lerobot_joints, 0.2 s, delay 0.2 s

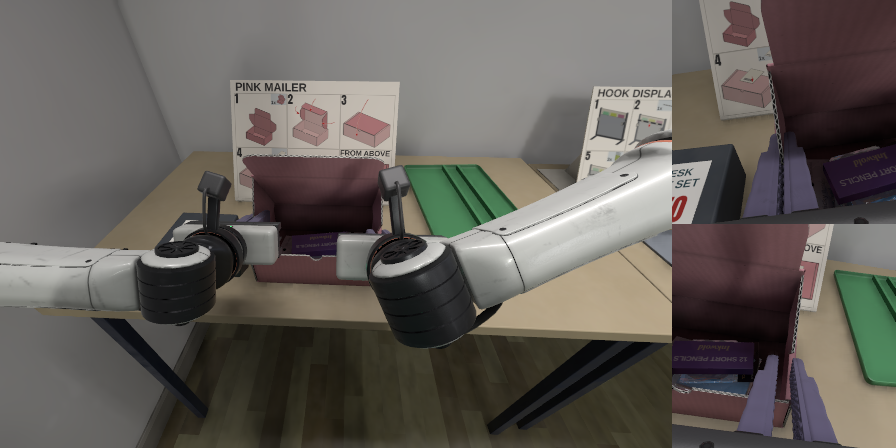R joints 107 23 -108 131 -137 93 115, 490 -71 113, 83 -3 -56, -4 -100 0, 14. L joints 88 44 -99 132 -164 83 95, 548 137 109, 90 -4 -42, -4 -100 1, 2. Torso joints 225. Base. Head 0 40. Camera 155 0 424, 77 0 -64, 0 -100 0
{"right_j1.pos": 107.4, "right_j2.pos": 22.6, "right_j3.pos": -107.8, "right_j4.pos": 131.3, "right_j5.pos": -137.1, "right_j6.pos": 93.4, "right_j7.pos": 115.2, "right_grip.pos": 11, "left_j1.pos": 88.0, "left_j2.pos": 44.3, "left_j3.pos": -99.1, "left_j4.pos": 131.8, "left_j5.pos": -163.6, "left_j6.pos": 83.3, "left_j7.pos": 95.0, "left_grip.pos": 2, "t1.pos": 225.1, "forward.pos": 0.0, "left.pos": 0.0, "turn_left.pos": 0.0, "pan.pos": -0.1, "tilt.pos": 40.1}

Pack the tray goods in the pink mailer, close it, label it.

{"right_j1.pos": 112.3, "right_j2.pos": 32.5, "right_j3.pos": -100.3, "right_j4.pos": 135.8, "right_j5.pos": -125.0, "right_j6.pos": 82.3, "right_j7.pos": 98.6, "right_grip.pos": 11, "left_j1.pos": 87.9, "left_j2.pos": 44.3, "left_j3.pos": -99.2, "left_j4.pos": 131.9, "left_j5.pos": -163.9, "left_j6.pos": 83.3, "left_j7.pos": 95.2, "left_grip.pos": 0, "t1.pos": 225.0, "forward.pos": -0.1, "left.pos": 0.0, "turn_left.pos": 0.0, "pan.pos": -0.1, "tilt.pos": 40.1}
